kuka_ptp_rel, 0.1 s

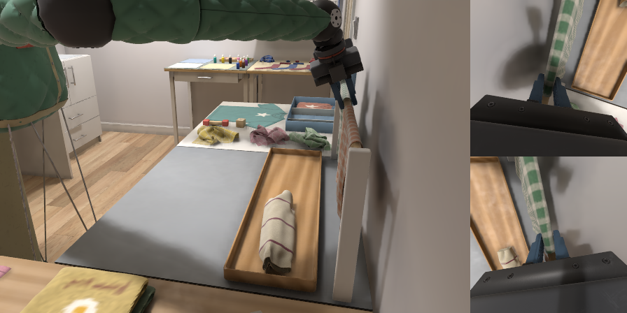R joints 94 30 -96 73 -95 63 -41, 1041 -131 266, 39 17 -91, 92 -9 37, 20. L joints 89 24 -89 66 -94 65 -56, 1064 71 266, 35 -25 -90, -92 10 -38, 19. Torso joints 719. Base. Camera 875 -1063 494, -11 92 -38, 99 12 -1

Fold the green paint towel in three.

R: PTP_REL {A1 0.00, A2 0.01, A3 0.02, A4 -0.01, A5 0.06, A6 0.05, A7 -0.06}
R: GRIP(17.0)
L: GRIP(15.8)
